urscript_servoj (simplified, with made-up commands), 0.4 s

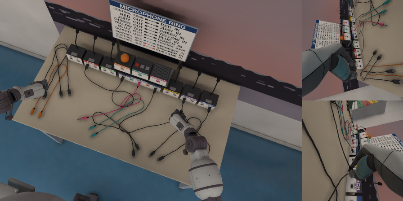R joints 31 54 -38 100 77 -21 -76, 708 -283 68, 72 -2 -69, 20 96 18, 1, tips 19 43 153, 24 73 155, 9 55 78. L joints 107 95 -120 127 28 -22 -5, 552 457 213, 62 36 -70, -51 86 0, 12, tips 21 -35 154, 23 -81 155, 8 -54 93. Torso joints 546. Base. Camera 218 -181 1477, 34 5 -94, 34 -94 7
right: servoj([0.5401, 0.9506, -0.6620, 1.7490, 1.3359, -0.3711, -1.3245])
right: rq_move(253)
right: set_thumb([0.019, 0.043, 0.153])
right: set_index([0.024, 0.073, 0.155])
right: set_middle([0.009, 0.055, 0.078])
left: servoj([1.8638, 1.6662, -2.0921, 2.2224, 0.4916, -0.3864, -0.0954])
left: rq_move(230)
left: set_thumb([0.021, -0.035, 0.154])
left: set_index([0.023, -0.081, 0.155])
left: set_middle([0.008, -0.054, 0.093])
set_torso([0.546])
set_base([0.000, 0.000, 0.0000])

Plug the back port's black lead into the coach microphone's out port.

right: servoj([0.5836, 0.8431, -0.5268, 1.5118, 1.7844, -0.6498, -1.9193])
right: rq_move(255)
right: set_thumb([0.022, 0.060, 0.148])
right: set_index([0.027, 0.055, 0.149])
left: servoj([1.8633, 1.6652, -2.0921, 2.2211, 0.4931, -0.3851, -0.0965])
left: set_thumb([0.021, -0.036, 0.154])
left: set_middle([0.008, -0.054, 0.092])
set_base([0.000, 0.000, 0.0001])
